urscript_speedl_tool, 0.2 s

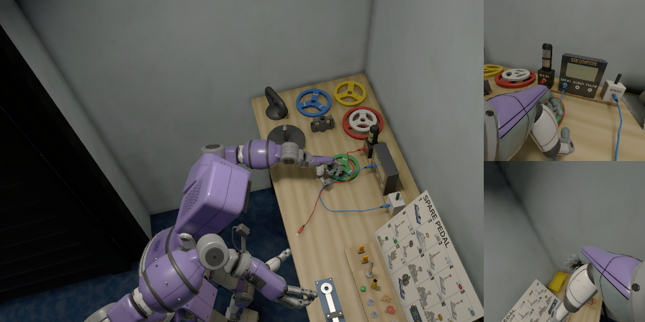R -5 1111 405, 69 62 38, 43 7 -90, 96, tips 15 -12 123, 21 106 124, 4 106 125, -13 107 122. L 154 1666 983, 40 76 -52, -79 0 -61, 14, tips 17 -27 106, 17 -67 108, 7 -43 74, -10 -40 66. Base. Camera 2575, -11 83 55, 99 13 0

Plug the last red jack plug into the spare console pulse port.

speedl(in_tool([0.000, 0.000, 0.000, 0.00, 0.00, 0.00]), a=5) # right
rq_move(0) # right
set_thumb([0.000, 0.000, 0.000]) # right
set_index([0.000, 0.000, 0.000]) # right
set_middle([0.000, 0.000, 0.000]) # right
set_ring([0.000, 0.000, 0.000]) # right
speedl(in_tool([0.013, 0.101, 0.026, -0.50, 0.12, 0.51]), a=5) # left
rq_move(219) # left
set_thumb([0.000, 0.000, 0.000]) # left
set_index([0.000, 0.000, 0.000]) # left
set_middle([0.000, 0.000, 0.000]) # left
set_ring([0.000, 0.000, 0.000]) # left
set_base([0.000, 0.000, 0.00])
